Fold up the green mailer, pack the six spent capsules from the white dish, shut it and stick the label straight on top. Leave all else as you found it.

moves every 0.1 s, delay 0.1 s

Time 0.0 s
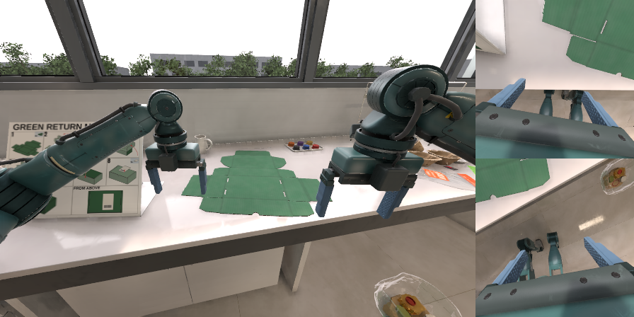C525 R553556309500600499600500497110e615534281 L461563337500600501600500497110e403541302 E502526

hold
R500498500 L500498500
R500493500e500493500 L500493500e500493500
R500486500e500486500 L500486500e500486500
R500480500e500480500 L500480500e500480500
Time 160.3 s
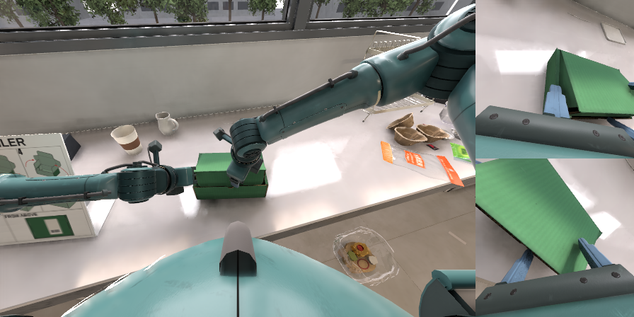C545 R502597331498593538546467582089e569510308 L462600336523569568597476491000e377551279 E500546

R500521488
R500525494
R499522496
R500517498
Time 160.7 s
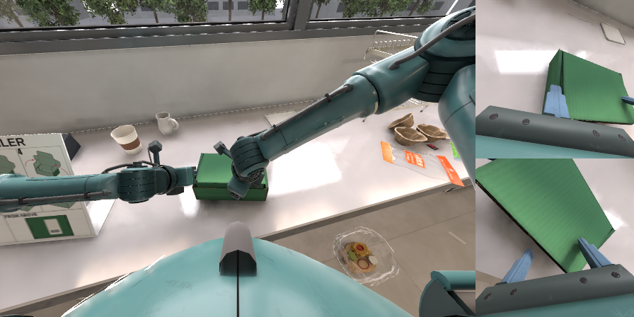C545 R502604324498593538546468582089e567513310 L462600336524569568597476491000e377551279 E500546

R500513500
R500509501
hold
R500508501498500500500
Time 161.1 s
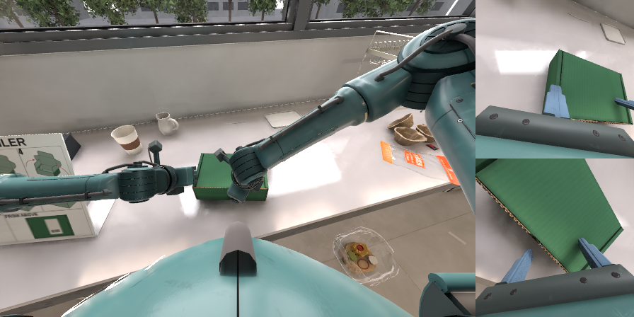C545 R502607324499592539547466582089e566515311 L462601336523569568597476491000e377551280 E500546

hold
hold
R500500500 L499502499
R500490497e507490496 L497492500
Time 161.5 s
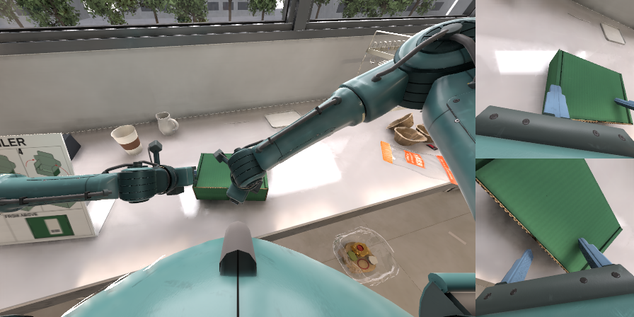C545 R502608324500592540546465581089e565515311 L462600336523569568597476491000e377551280 E500546

R500473491e509479492 L490478500
R503459486499500501520e514472488 L483468499499500499500
R522464490499503500500e529476485 L487477496494502495500
R542475498498507500500e544484481 L496490495490505492500
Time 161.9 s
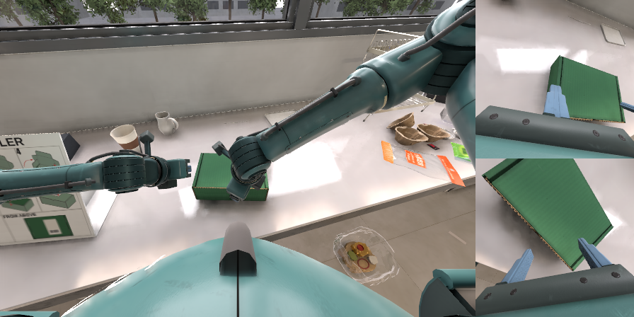C545 R503597320499593538547467582089e568507308 L458592335523571566597476492000e374546276 E500546

R553481503497509500500e552489477 L501495494488506490500
R555482503497508499500e553492472 L501495493487506488500
R555483502498508498500e551495469 L500495493487505488500
R554484503498508499500e549500466 L501495493487505489500
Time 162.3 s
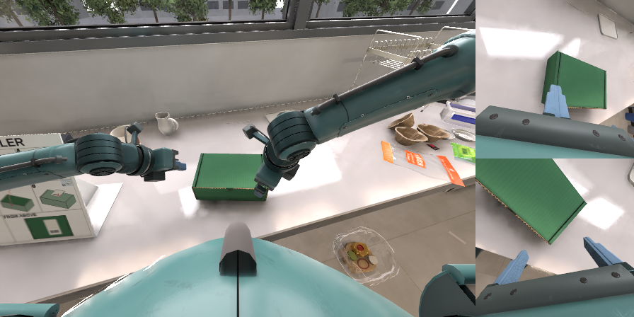C545 R523587320503594535555469578108e589502298 L457589332538577551592461490000e370541268 E500546

R555486504498509499500e548503463 L502495493487506489500
R556488503498509499500e545510461 L501496493487506488500
R555490503498508498500e543523463 L501496493487505488500
R556491504498508498500 L501495493487505488500
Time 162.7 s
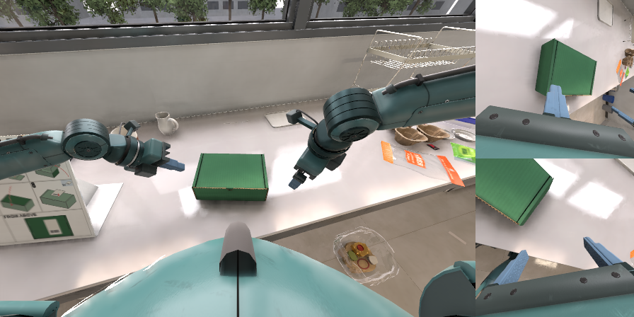C545 R546581322508595532564471571108e610504282 L457587329555577533583445492000e369540265 E500546

R557493504498509499500e533530463 L501495492487506489500
R557493504498509499500e529531463 L501496492487506489500
R557494504498509498500e522527466 L501496493487505489500
R558494505498509498500e516522468 L501496493488505489500
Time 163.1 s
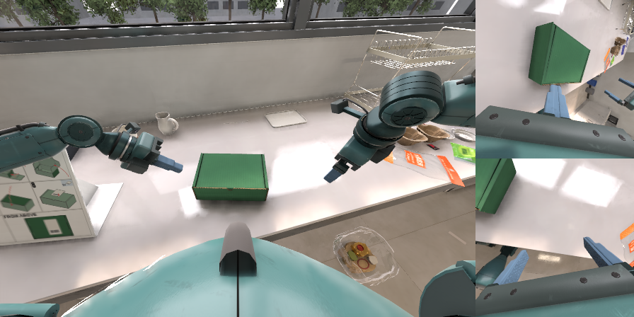C545 R570577323512595527572472564108e625517265 L458585326569571514572431497000e368541264 E500546

R558494504498508498500e512519471 L500497495492504493500
R557494504498508498500
R557495505498509498500 L501500500500500500500
R558495505498509498500
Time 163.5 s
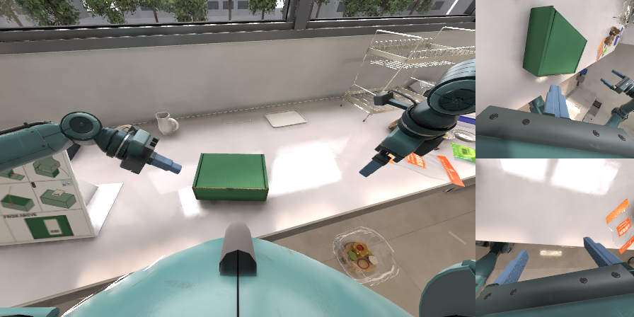C545 R594575325517596523579473556108e631526252 L458583324577564502564423502000e369542265 E500546

R558494504498508498500
R558494504498509498500
R557494504499509498500
R558494505498509498500
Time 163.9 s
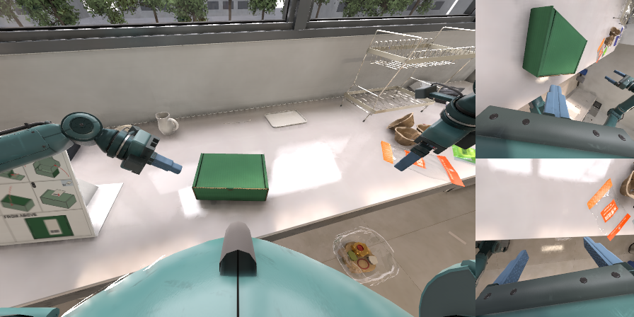C545 R619572326521596517585473546108e632531246 L458583324576564503564424502000e369542265 E500546

R558494505498508499500
R557493505498508498500
R557493504498509498500
R554493504499508498500
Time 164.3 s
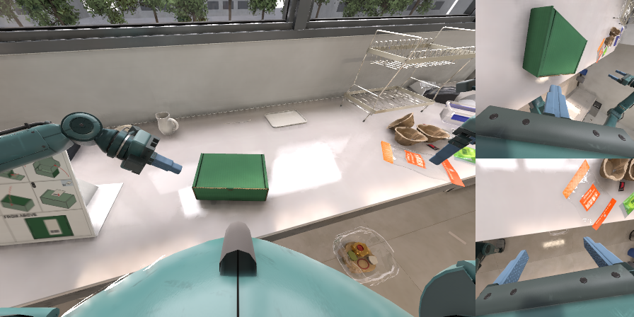C545 R643570328524596512589474536108e632531247 L458583324576565503564424502000e369542265 E500546

R534496503500505498500
hold
R501499501
hold
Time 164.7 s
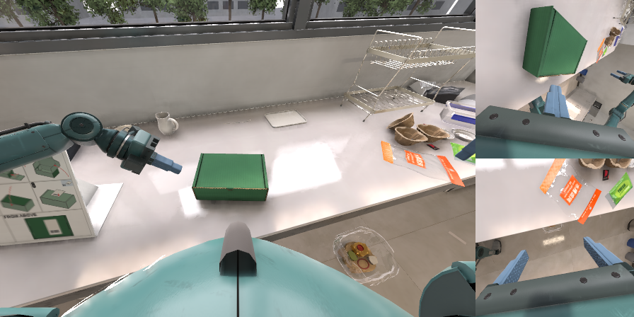C545 R658568329526596509592473530108e632529250 L458583324576565503565424502000e369542265 E500546

hold
hold
R500499500
hold
R501499500
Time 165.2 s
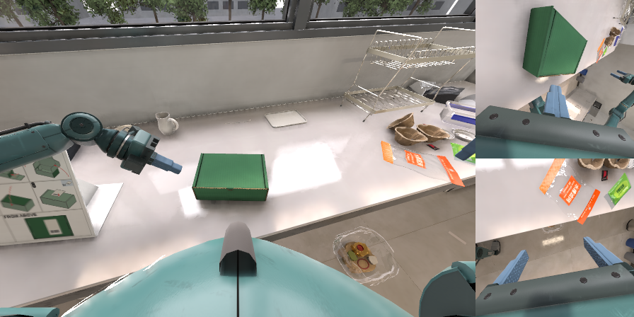C545 R658568329526596509591472530108e632529250 L458583324576565503564424502000e369542265 E500546

hold
hold
hold
R500498500 L500498500
R500493500e500490500 L500493500e500492500
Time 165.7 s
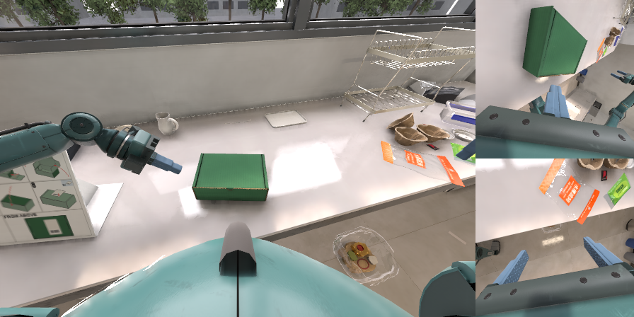C545 R658568329526596509591472530108e632529250 L458583324576565503564424502000e369542265 E500546

R500485500e500481500 L500485500e500484500
R499477500e500476501 L500478500e500477500
R499473500e499476501 L500473500e500476500
R500476500e499478502 L500475500e500479499
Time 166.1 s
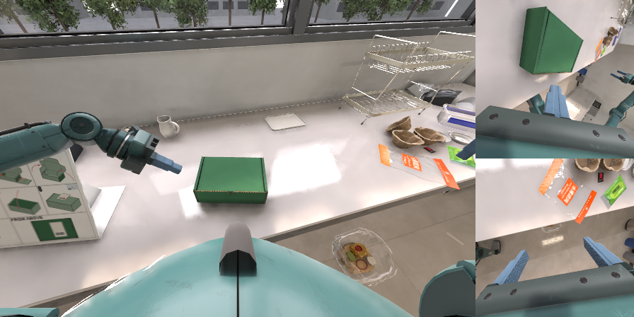C545 R658568329527596509591472530108e632528250 L458583324576565503564424502000e369542265 E500546

R500481500e500483501 L500481500e500484499
R500482500e500482501 L500482500e500482500
R500483500e500482500 L500483500e500481500
R500482500500500500500e500483501 L500483500e500483500
